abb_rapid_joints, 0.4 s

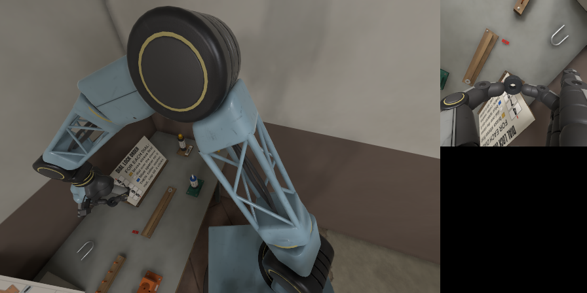R joints -48 31 28 103 -18 49 -16, 288 616 186, 0 3 -100, -16 99 3, 29, tips 0 -29 158, 30 103 173, 0 24 160, -30 103 174. Torso joints 452. Base. Camera 17 200 820, 64 -3 -76, -4 -100 0
MoveAbsJ [-48.1,30.6,28.0,103.0,-17.6,49.0,-15.5], vmax, fine, tool0;
g_MoveTo 29.2;
Set_thumb [0.0,-28.5,158.3];
Set_index [30.3,102.9,173.5];
Set_middle [0.0,23.9,160.3];
Set_ring [-30.3,102.8,173.5];
Set_torso [452.3];
Set_base [0.0,0.0,0.0];

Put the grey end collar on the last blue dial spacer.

MoveAbsJ [-38.6,21.7,27.5,112.9,-12.7,47.1,-18.3], vmax, fine, tool0;
g_MoveTo 14.3;
Set_thumb [0.0,-23.8,155.8];
Set_index [30.3,107.6,170.3];
Set_middle [0.0,15.9,156.9];
Set_ring [-30.3,106.8,170.8];
Set_base [-0.1,0.0,0.0];
